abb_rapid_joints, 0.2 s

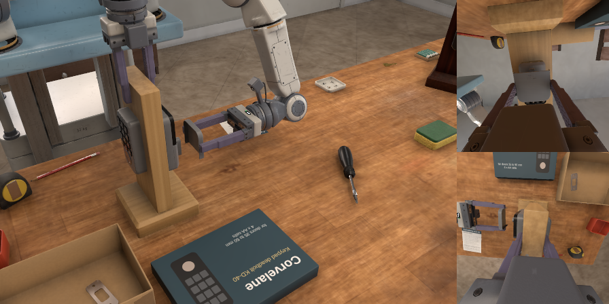R joints -25 30 87 0 62 25, 708 12 285, 0 0 -100, 0 -100 0, 35. L joints 22 77 82 69 98 20, 710 120 147, 0 -100 0, 100 0 0, 67. Torso joints 726. Camera 1365 -194 649, -69 41 -60, 52 86 -1
T_ROB_R: MoveAbsJ [-24.7,30.5,87.3,0.0,62.2,24.7], vmax, fine, tool0;
T_ROB_R: g_MoveTo 35.2;
T_ROB_L: MoveAbsJ [22.5,76.9,82.0,68.8,97.9,19.6], vmax, fine, tool0;
T_ROB_L: g_MoveTo 66.8;
Set_torso [726.5];

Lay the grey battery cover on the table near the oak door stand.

T_ROB_R: MoveAbsJ [-24.7,31.0,87.7,0.0,61.3,24.7], vmax, fine, tool0;
T_ROB_R: g_MoveTo 0.0;
T_ROB_L: MoveAbsJ [22.2,72.5,83.6,66.0,90.3,22.1], vmax, fine, tool0;
T_ROB_L: g_MoveTo 56.8;
